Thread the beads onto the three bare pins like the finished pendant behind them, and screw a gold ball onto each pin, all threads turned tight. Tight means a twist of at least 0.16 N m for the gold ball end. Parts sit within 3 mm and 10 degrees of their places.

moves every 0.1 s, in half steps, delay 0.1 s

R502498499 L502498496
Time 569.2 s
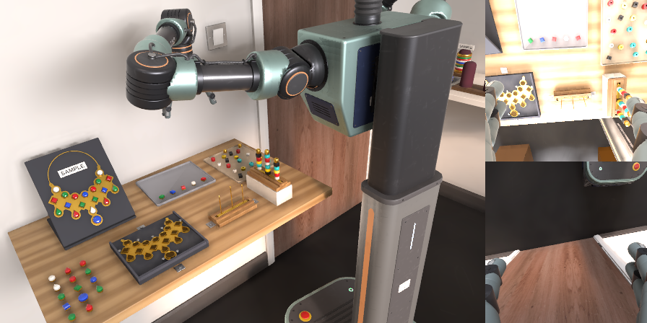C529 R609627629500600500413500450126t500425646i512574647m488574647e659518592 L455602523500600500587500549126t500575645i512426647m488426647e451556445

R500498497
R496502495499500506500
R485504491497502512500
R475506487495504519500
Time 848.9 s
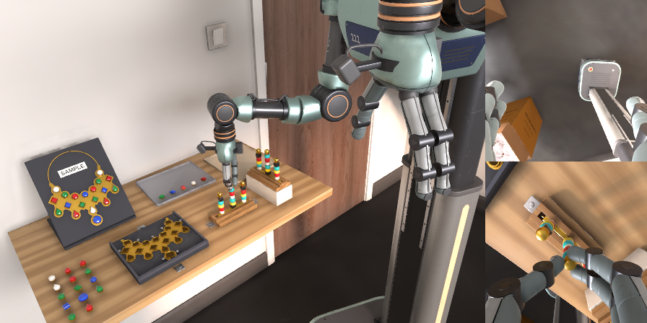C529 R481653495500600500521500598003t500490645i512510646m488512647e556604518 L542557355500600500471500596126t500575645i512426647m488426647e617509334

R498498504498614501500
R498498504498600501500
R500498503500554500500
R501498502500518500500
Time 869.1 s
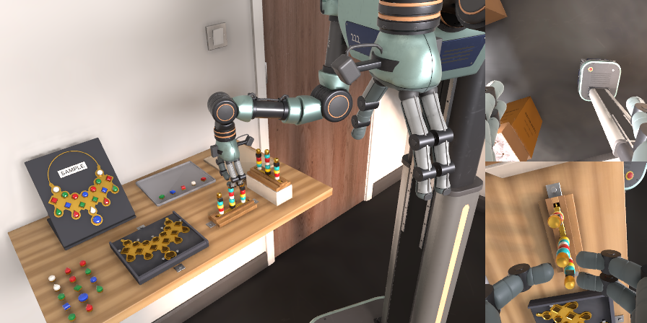C529 R481652495500600501556501417020t500480630i512517631m488517631e557604517 L542557355500600500471500596126t500575645i512426647m488426647e617509334

R501502502500406500500t500501499i500499499m500499499
R501502502500406500500t500501500i500501500m500501500
R501500502500410500500t500501501
R501500502500430500500
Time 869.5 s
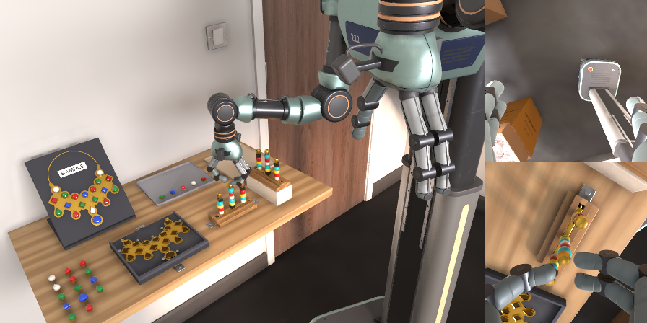C529 R481652495500600500596500471017t500481629i512516630m488516630e557604517 L542557355500600500471500596126t500575645i512426647m488426647e617509334

R502500503500456500500
R502500503500478500500
hold
hold
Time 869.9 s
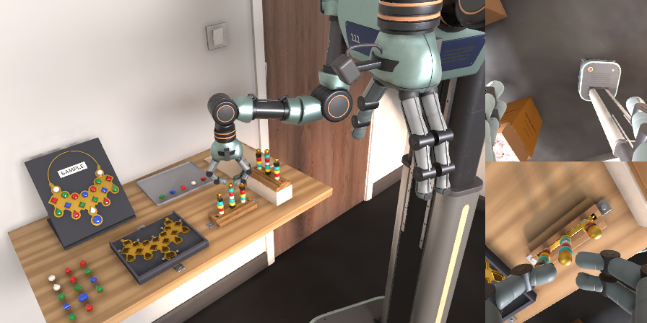C529 R481653495500600501600500507018t500482629i512517630m488517630e557604517 L542557355500600500471500596126t500575645i512426647m488426647e617509334

R500508503
R500516503
R500518503
R501516502
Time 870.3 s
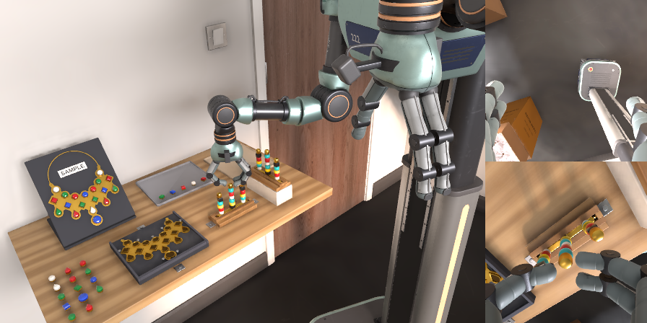C529 R481654495500600501600500508018t500482629i512517630m488517630e557604517 L542557355500600500471500596126t500575645i512426647m488426647e617509334

R501512502
R501506502
hold
hold
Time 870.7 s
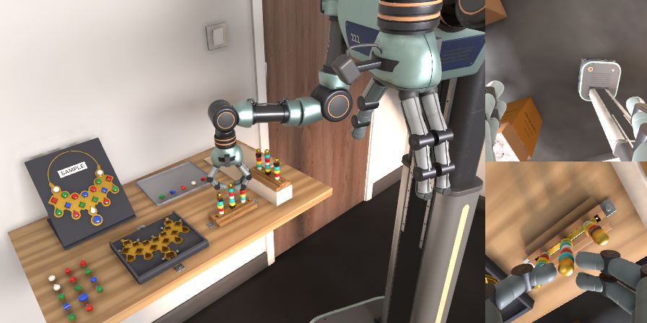C529 R481657495500600501600500508018t500482629i512517630m488517630e557604517 L542557355500600500471500596126t500575645i512426647m488426647e617509334

hold
R501500502
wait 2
R501498502
hold
Rt500504500i500496500m500496500
Rt500505500
Rt500505500i500496500m500496500
Rt500504500i500496500m500496500
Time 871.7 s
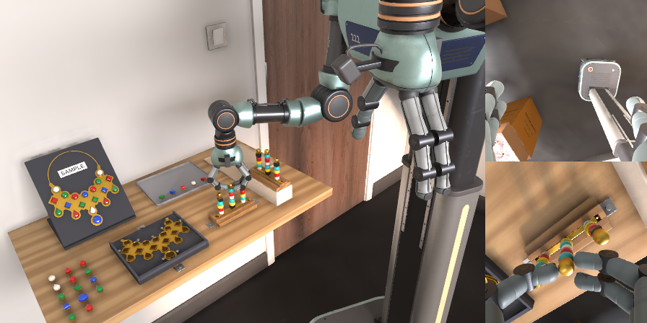C529 R481657494500600501600500507012t500485629i512514630m488514630e557604517 L542557355500600500471500596126t500575645i512426647m488426647e617509334

R501498502499498498500t500498500i500500501m500496500
Ri500501500m500496500
Rm500496501
Rm500496501
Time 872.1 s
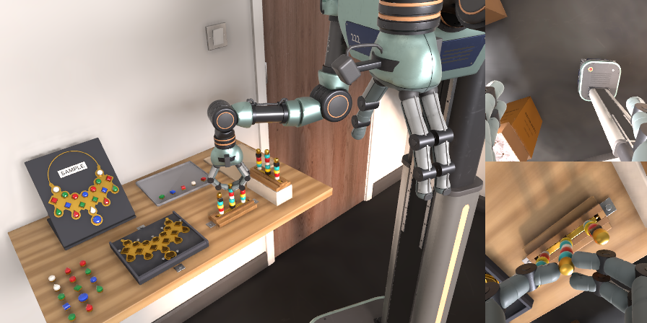C529 R481657494500600500600500508010t500485630i512514631m488509630e556604517 L542557355500600500471500596126t500575645i512426647m488426647e617509334

Rm500495500
Rt500507497i500495498m500496497
Rt500504500i500497500m500498500
Rt500505500i500500501
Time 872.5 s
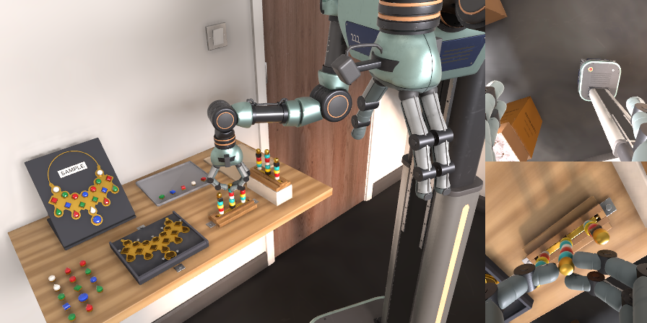C529 R481657494500600500600500508007t500485629i512514630m488505630e556604517 L542557355500600500471500596126t500575645i512426647m488426647e617509334

Rt500504498i500496498m500497499
Rt500509493i500490494m500492494
Rt500514490i500486491m500488492
Rt500513490m500491494
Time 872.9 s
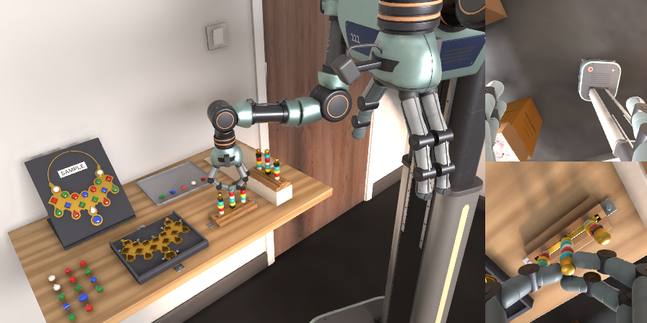C529 R480657494500600500600500508002t500488629i512514631m488500627e556604517 L542557355500600500471500596126t500575645i512426647m488426647e617509334

Rt500511493i500486493m500495498
Rt500508495i500489495m500499500
Rt500506497i500491496m500500501
R500500503498504501500
R498500501498518501500
R497500502498528501500t500508496i500489495m500498499
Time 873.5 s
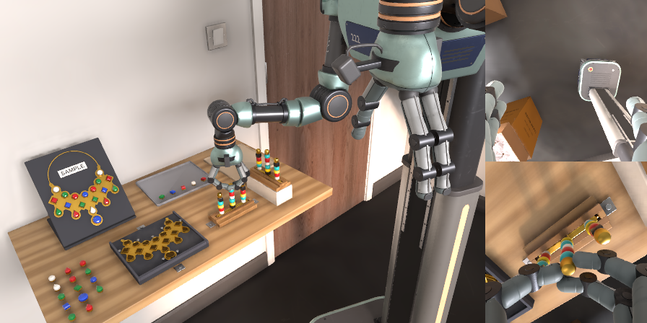C529 R480657494500600500600500506000t500489629i512514631m488498628e556604517 L542557355500600500471500596126t500575645i512426647m488426647e617509334

R496500501500522500500t500509495i500488495m500497499
Rt500507496i500489495m500498499
Rt500509494i500488494m500497498
R501500502t500510493i500486493m500496497
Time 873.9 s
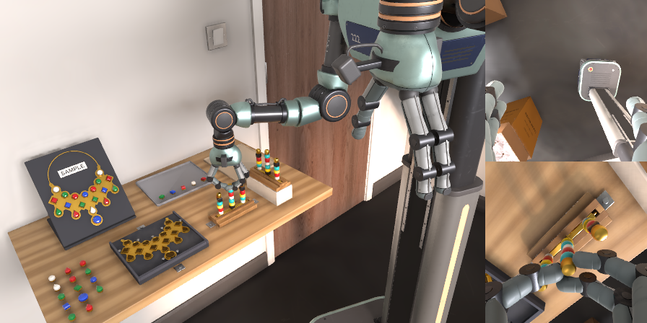C529 R480657494500600500600500494000t500489629i512514631m488498628e555604517 L542557355500600500471500596126t500575645i512426647m488426647e617509334

R501500502498504501500t500513492i500484492m500495496
R502500503498518501500t500514491i500483491m500494496
R501500504500532500500t500515490m500493495
R499500506500538500500i500482490
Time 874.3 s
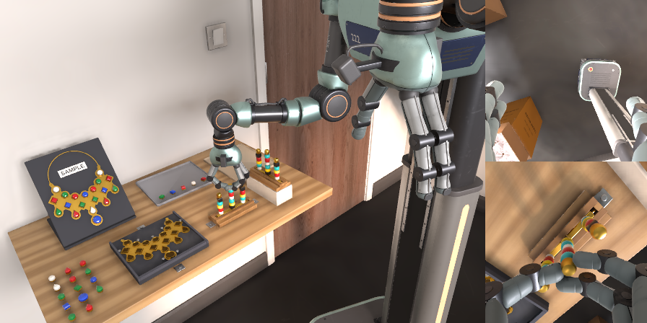C529 R480657494500600500599500485000t500489629i512514631m488497628e556604518 L542557355500600500471500596126t500575645i512426647m488426647e617509334

R499500506500538500500m500493495
R501500504498526501500
hold
Rt500512492m500494496
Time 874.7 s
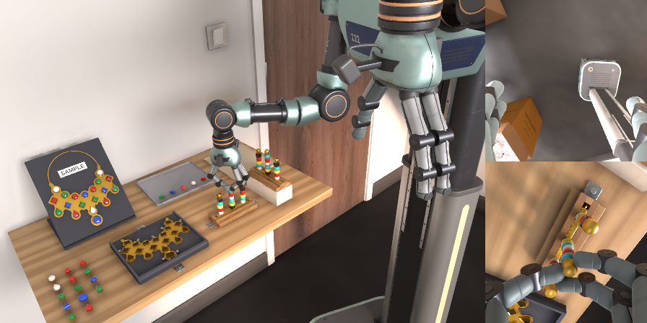C529 R480657495500600500593500464000t500490629i512514631m488497627e555604518 L542557355500600500471500596126t500575645i512426647m488426647e617509334

Rt500514491i500481490m500493495
R501500502501500502500t500511493i500485492m500495496
Rt500504498i500495498m500498499
Rt500499500i500501500m500501500
R500500503t500498500i500502500m500502500
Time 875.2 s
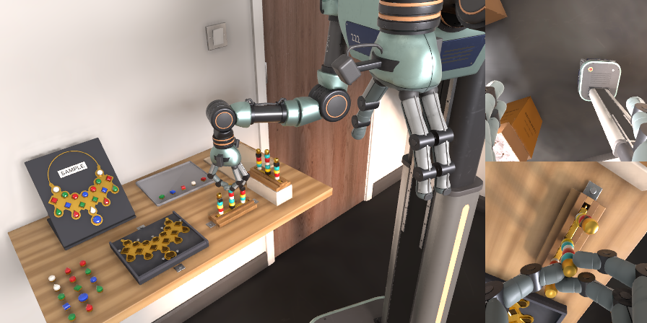C529 R480657495500600500593500464000t500490629i512514631m488497628e556604518 L542557355500600500471500596126t500575645i512426647m488426647e617509334

Rt500497500i500504500m500504500
Rt500496500i500505500m500505500
Rt500494500i500507499m500514501
Ri500503499m500516502
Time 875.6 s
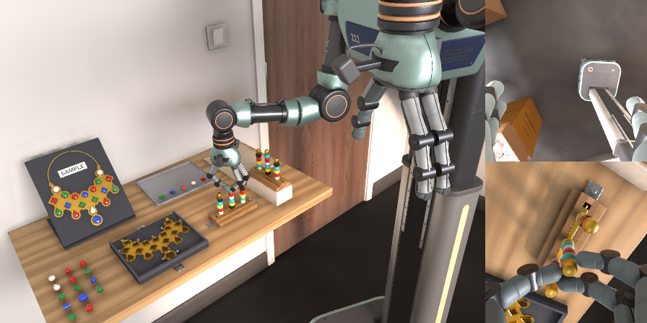C529 R479657495500600500593500464005t500487629i512518631m488500628e556604518 L542557355500600500471500596126t500575645i512426647m488426647e617509334

Ri500499499m500513502
Ri500496500m500508502
R501498502500492500500i500496500
R506498501500456500500
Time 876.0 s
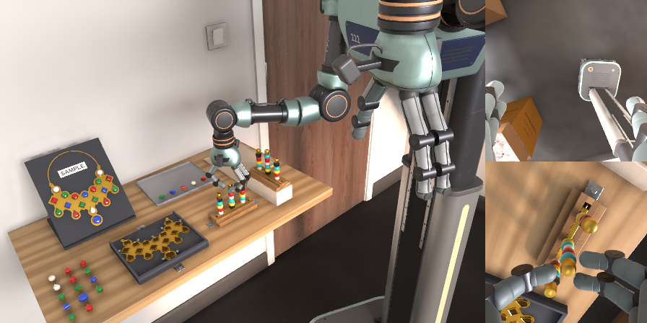C529 R479657495500600500594500465018t500482629i512519631m488516630e556604518 L542557355500600500471500596126t500575645i512426647m488426647e617509334

R507498499500426500500
R507500499499442498500
R503500500499478498500
R501498502
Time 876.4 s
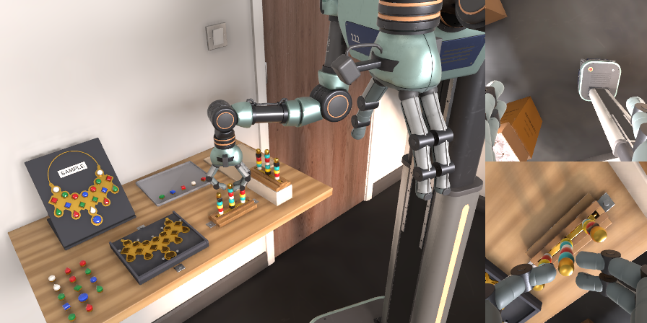C529 R480657494500600500600500501018t500482629i512517631m488517630e556604517 L542557355500600500471500596126t500575645i512426647m488426647e617509334

hold
R501498502498500501500t500504500i500496500m500496500
Rt500505500i500495500m500495500
Ri500495500
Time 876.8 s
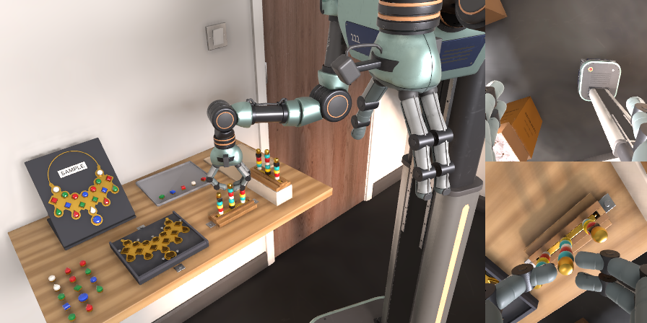C529 R480657494500600499600500502013t500485629i512514631m488514630e556604517 L542557355500600500471500596126t500575645i512426647m488426647e617509334

Rt500504500i500495500m500495500
Rt500498500i500499500m500495500
Rm500495500
Ri500501499m500495500
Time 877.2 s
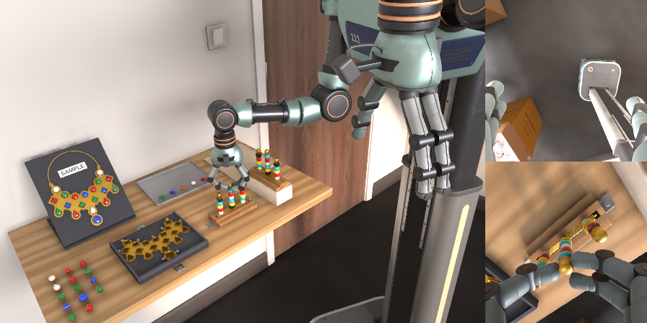C529 R480657494500600499600500502009t500485630i512513631m488509631e556604517 L542557355500600500471500596126t500575645i512426647m488426647e617509334

Rt500501500i500499499m500501500
Rt500507497i500494498m500497498
Rt500512493i500490495m500493495
Rt500515491i500487493m500489493
Rt500514491
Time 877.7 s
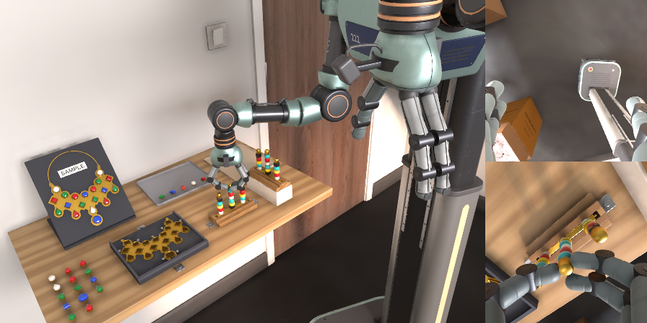C529 R480657494500600499600500502005t500487629i512512631m488505629e556604517 L542557355500600500471500596126t500575645i512426647m488426647e617509334

Rt500512493i500487494m500497499
Rt500507495i500489495m500502502
Rt500506497i500490496m500503503
R501500504501502502500t500506496
R498500504501516502500
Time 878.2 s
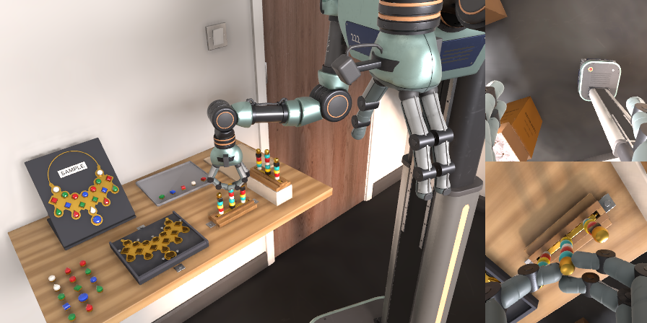C529 R480657494500600500600500502002t500488629i512513631m488501627e556604517 L542557355500600500471500596126t500575645i512426647m488426647e617509334

R494500502500532500500
R494500502500540500500t500507496i500489495m500500499
R497500502498536501500t500508495i500488494m500498499
R500500503498524501500t500510494i500487493m500497498
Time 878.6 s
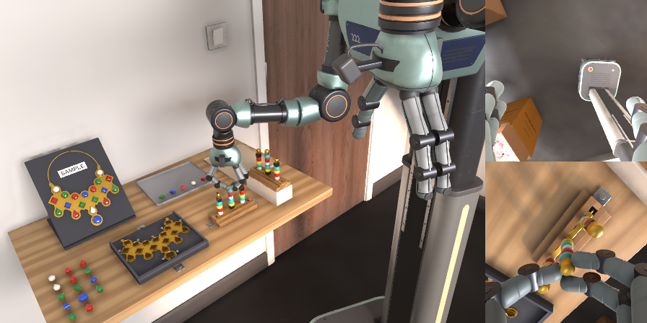C529 R479657494500600501598500480002t500488629i512513631m488501627e555604517 L542557355500600500471500596126t500575645i512426647m488426647e617509334

Rt500511493i500485492m500496498
Rt500513491i500484491m500496497
Rt500514490i500483490m500496497
R501500502500504500500
R500500503500518500500
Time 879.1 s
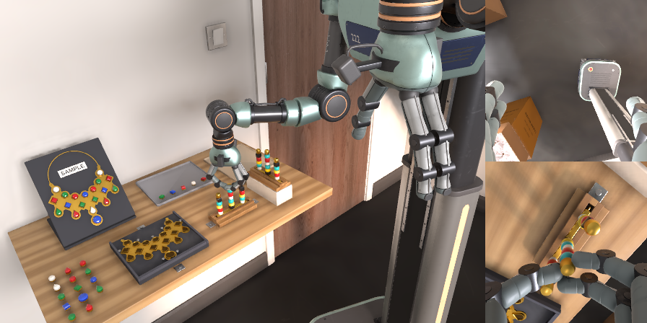C529 R479657494500600500596500473000t500488629i512513631m488498626e555604517 L542557355500600500471500596126t500575645i512426647m488426647e617509334

R501500504498532501500i500482490
R499500506498538501500
R499500506498538501500
R500500503500524500500
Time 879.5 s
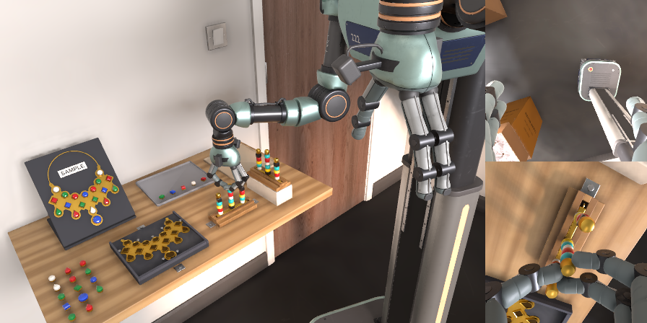C529 R479657495500600500589500455000t500489629i512513631m488498626e555604518 L542557355500600500471500596126t500575645i512426647m488426647e617509334

hold
hold
R500500503500500503500t500512492i500482489
hold
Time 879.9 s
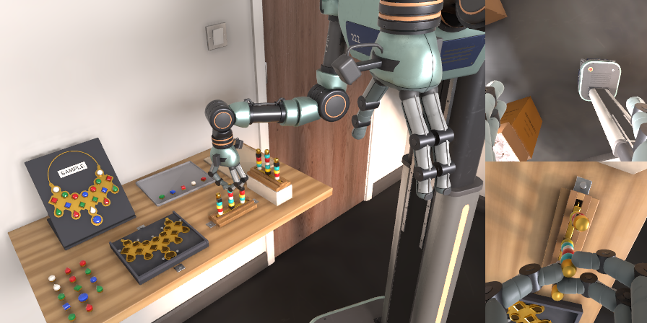C529 R479657495501600500584499446000t500489629i512513631m488498626e555604518 L542557355500600500471500596126t500575645i512426647m488426647e617509334

hold
Rt500509494i500486492m500498498
Rt500503498i500495498m500499499
Rt500499500i500501500m500501500
Rt500498500i500502500m500502500
Rt500497500i500503500m500504500
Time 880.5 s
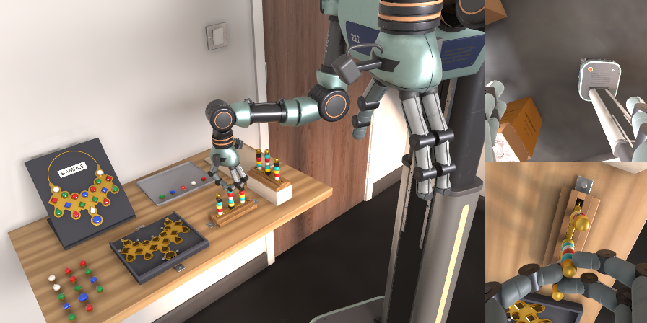C529 R479657495500600500584500446001t500488629i512514631m488499626e555604518 L542557355500600500471500596126t500575645i512426647m488426647e617509334

Rt500495500i500504500m500505500
Rt500493501i500507500m500514503
Rt500496500i500504499m500518504
Rt500498500i500499499m500515504
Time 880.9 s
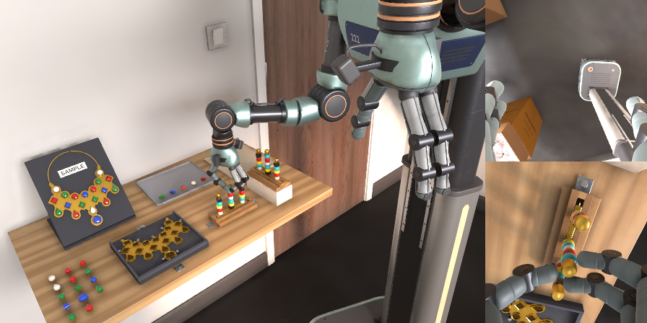C529 R479657495500600500584500446014t500482629i512519631m488508627e555604518 L542557355500600500471500596126t500575645i512426647m488426647e617509334

Rm500507502
R501498502500494500500i500497500m500501501
R504498499500458500500m500499501
R506498498500426500500
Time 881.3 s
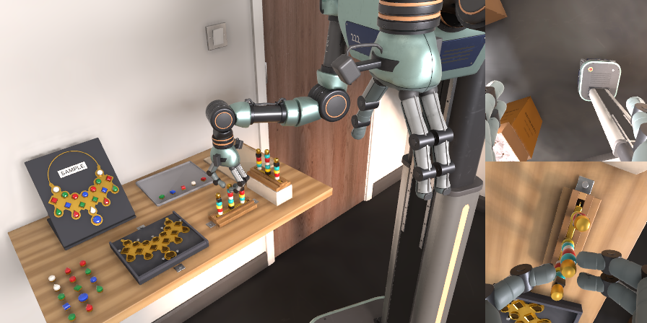C529 R479657495500600500587500450019t500482629i512517630m488518630e555604518 L542557355500600500471500596126t500575645i512426647m488426647e617509334

R506498498500442500500
hold
R501500502500496500500
hold
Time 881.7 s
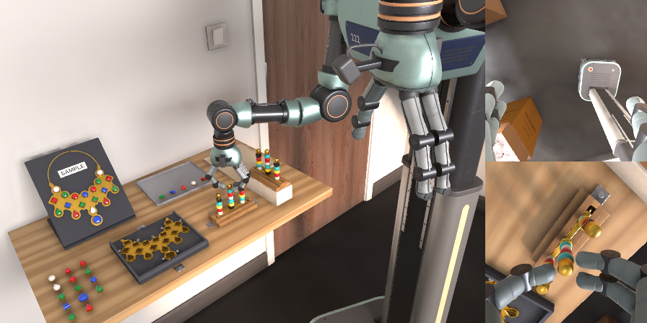C529 R480657494500600500598500481019t500482629i512517631m488517631e556604517 L542557355500600500471500596126t500575645i512426647m488426647e617509334

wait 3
R501498502
hold
hold
R498498501
hold
R501498502
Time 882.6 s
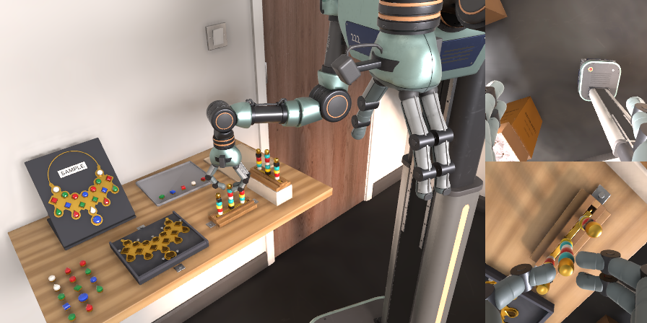C529 R479657494500600500598500481019t500482629i512517631m488517631e556604517 L542557355500600500471500596126t500575645i512426647m488426647e617509334

hold
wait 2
Rt500504501i500495500m500495500
hold
Rt500504500i500495500m500495500
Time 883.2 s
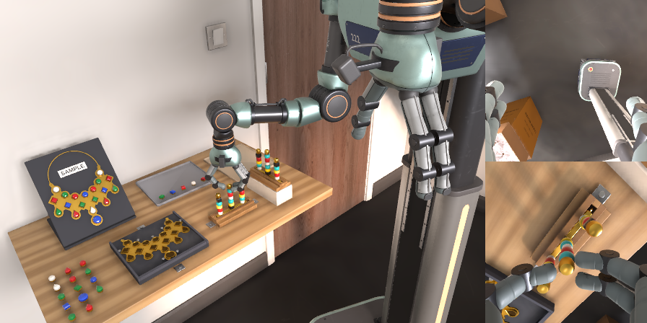C529 R479657494500600500598500481015t500483629i512515631m488515631e556604517 L542557355500600500471500596126t500575645i512426647m488426647e617509334

Rt500504500i500495500m500495500
Rt500504500i500500499m500495500
Rt500499500i500501500m500495500
Rm500495500
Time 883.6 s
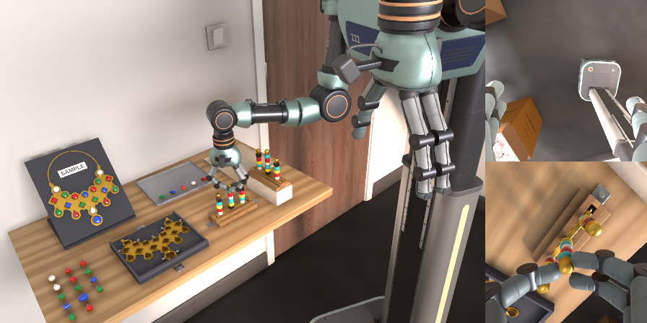C529 R479657494500600500598500481007t500487630i512513631m488509631e556604517 L542557355500600500471500596126t500575645i512426647m488426647e617509334

Rt500503498i500496499m500498499
Rt500510494i500491496m500495496
Rt500513492i500489494m500493494
Rt500507496i500492496m500497498
Rt500507496i500491496
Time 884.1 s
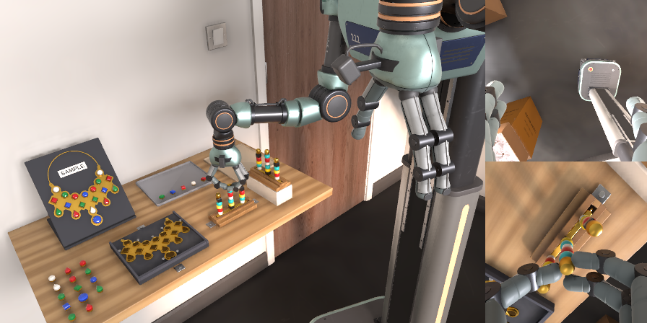C529 R479657494500600500598500481003t500488629i512513631m488503628e556604517 L542557355500600500471500596126t500575645i512426647m488426647e617509334

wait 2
R500500503497516500500
R498500504497534500500
R496500505500542500500
R498500504500538500500
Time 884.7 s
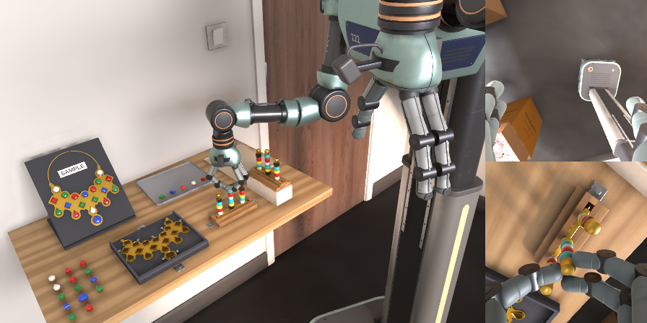C529 R479657494500600499595500470003t500488629i512514631m488502627e555604517 L542557355500600500471500596126t500575645i512426647m488426647e617509334

R498500501500524500500t500508495i500488494m500498499
Rt500510495i500487494m500497499
R500500503t500511494i500486493m500496498
Rt500512493i500485492m500496498
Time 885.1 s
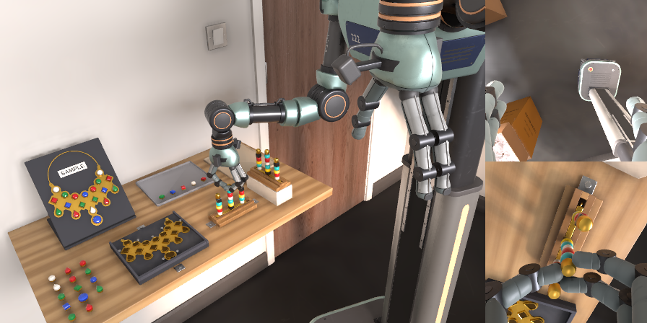C529 R479657494500600500588500453000t500490629i512513631m488501627e554604517 L542557355500600500471500596126t500575645i512426647m488426647e617509334

R502498503498504501500t500508495i500487493m500499499
R502498503498516501500t500505497i500490495m500502501
R502500506500530500500
R502500506500538500500m500501501
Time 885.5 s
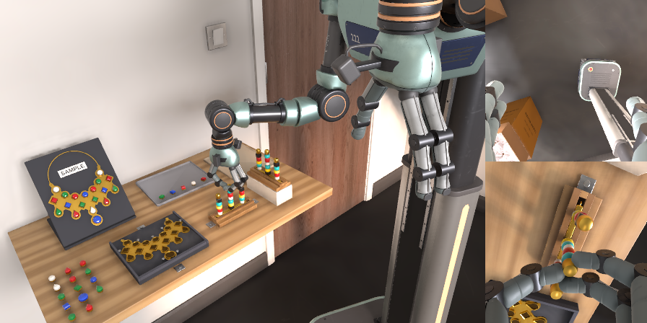C529 R479657494500600499586500449000t500490629i512513631m488500627e555604518 L542557355500600500471500596126t500575645i512426647m488426647e617509334

R501498504500538500500i500489495
R501498504500524500500t500506496i500488494m500498499
R500498503500510500500t500508495i500487493m500497498
Rt500509495m500497498
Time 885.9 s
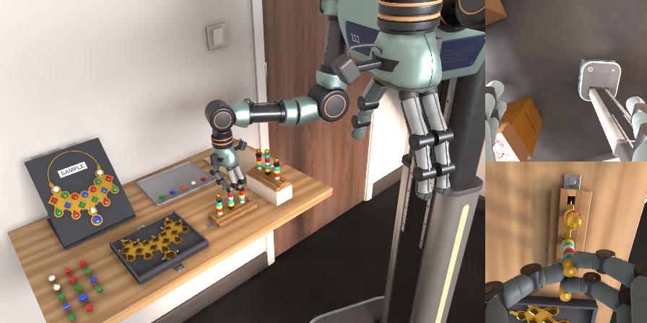C529 R479657495500600500571500430000t500490629i512513631m488501627e555604518 L542557355500600500471500596126t500575645i512426647m488426647e617509334

R501498502t500510494i500485492m500497498
Rt500507496i500489495m500498499
Rt500502499i500496499m500499500
Rt500499500i500501500m500501500
Rt500497500i500502500m500503500
Rt500497500i500503500m500504500
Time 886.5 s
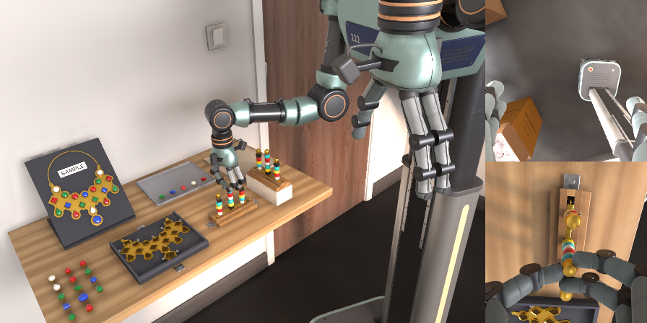C529 R479657495500600500571500429001t500489629i512514632m488500627e555604518 L542557355500600500471500596126t500575645i512426647m488426647e617509334

Rt500496500i500504500m500505501
Rt500494500i500506499m500515502
Ri500504499m500515503
Rt500497500i500499499m500510502
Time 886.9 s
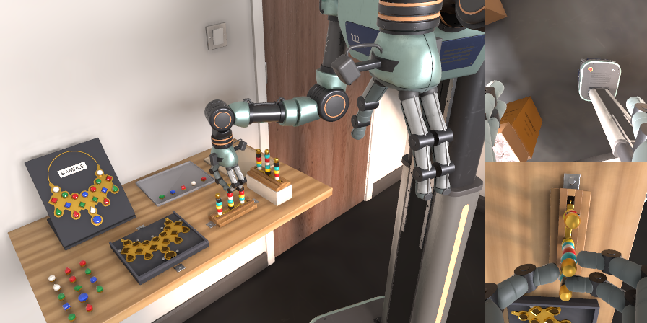C529 R478657495500600500571500429014t500484629i512519631m488510628e555604518 L542557355500600500471500596126t500575645i512426647m488426647e617509334

Rm500504502
R501500502500492500500
R504500499500458500500
R505498496500426500500
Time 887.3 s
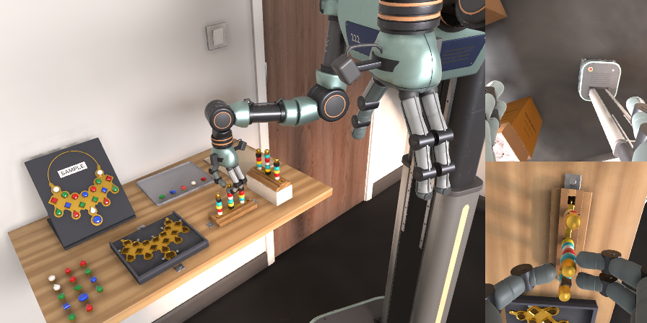C529 R479657495500600500575500433018t500482629i512517631m488517630e555604518 L542557355500600500471500596126t500575645i512426647m488426647e617509334

R506498498500442500500
hold
R502500503498496501500
hold
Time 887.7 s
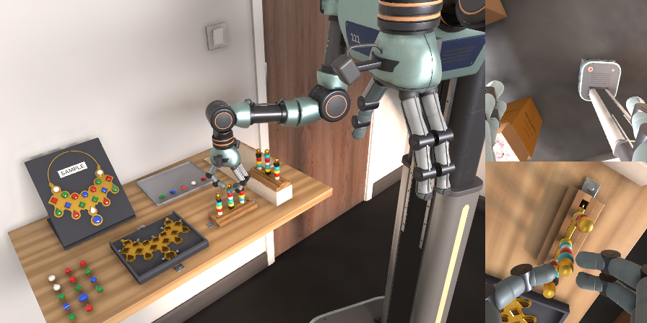C529 R479657494500600500592500461018t500482629i512517631m488517631e555604517 L542557355500600500471500596126t500575645i512426647m488426647e617509334

hold
R500498503
hold
hold
R501498502
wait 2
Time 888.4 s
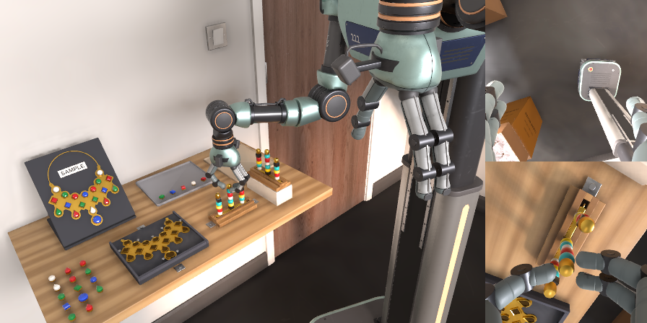C529 R479657494500600499592500461018t500482629i512517631m488517631e555604518 L542557355500600500471500596126t500575645i512426647m488426647e617509334

hold
R500498500
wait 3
Rt500505500i500495500m500495500
hold
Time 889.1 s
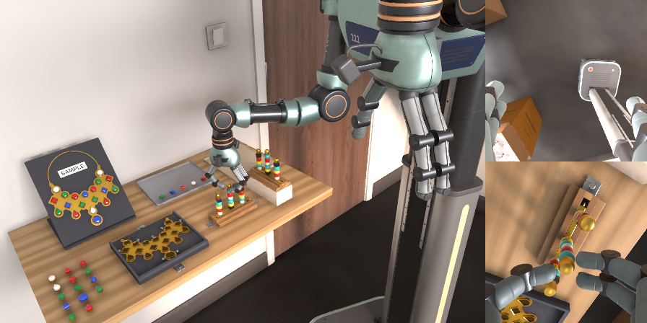C529 R479657494500600499592500461018t500482629i512517631m488517631e555604517 L542557355500600500471500596126t500575645i512426647m488426647e617509334

Rt500505500i500495500m500495500
Rt500503500i500495500m500495500
Rt500498500i500500499m500495500
Rm500495500
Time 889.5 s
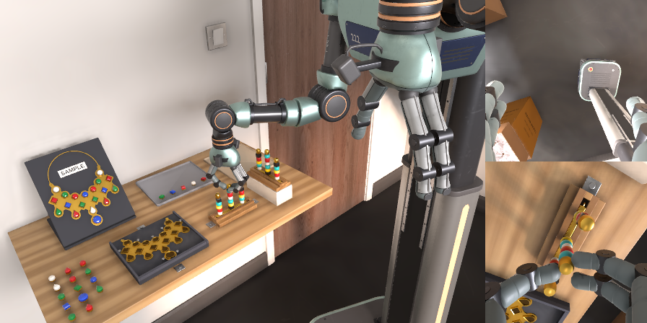C529 R479657494500600499592500461009t500486630i512513631m488511631e555604517 L542557355500600500471500596126t500575645i512426647m488426647e617509334

Rm500495500
Rt500503499i500497499m500498499
Rt500510495i500492497m500495496
Rt500515491i500487494m500491493
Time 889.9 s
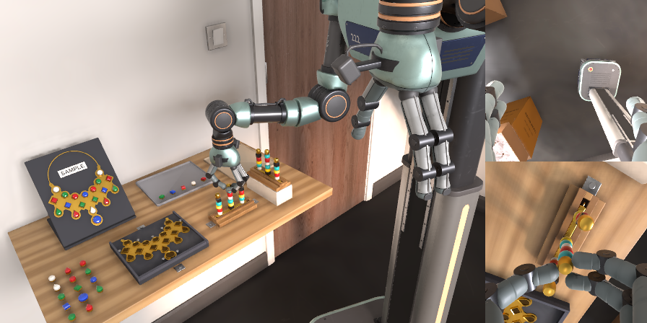C529 R479657494500600499592500461008t500485629i512513630m488506631e555604517 L542557355500600500471500596126t500575645i512426647m488426647e617509334

Rt500515490i500486492m500491493
Rt500515490i500484492m500493496
R501500504t500515490i500483491m500496499
Rt500515490i500482491
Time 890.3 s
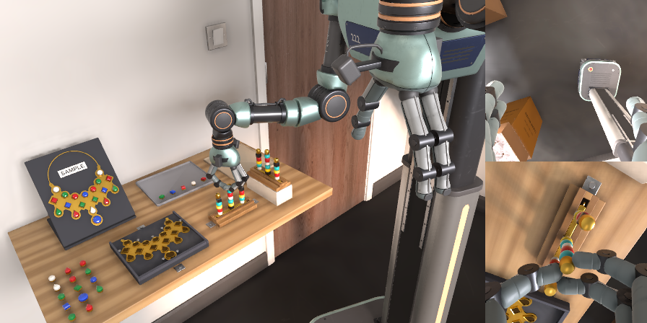C529 R479657494500600499592500461001t500488629i512514631m488498625e555604517 L542557355500600500471500596126t500575645i512426647m488426647e617509334

Rt500516489m500496498
hold
hold
R500502503502516499500i500480490m500496498
R496502505502532499500
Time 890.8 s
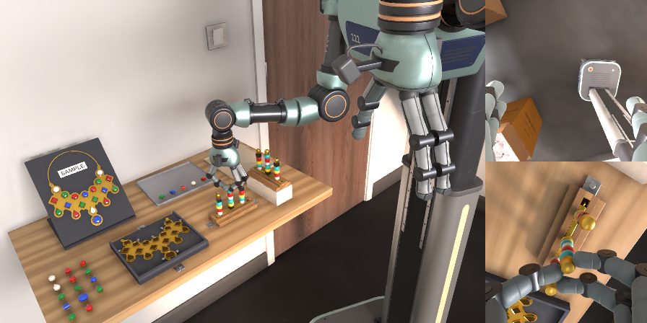C529 R479657494500600499592500460000t500489630i512514631m488498626e555604517 L542557355500600500471500596126t500575645i512426647m488426647e617509334

R496500505500540500500
R496500505500540503500
R498502504501526502500
hold
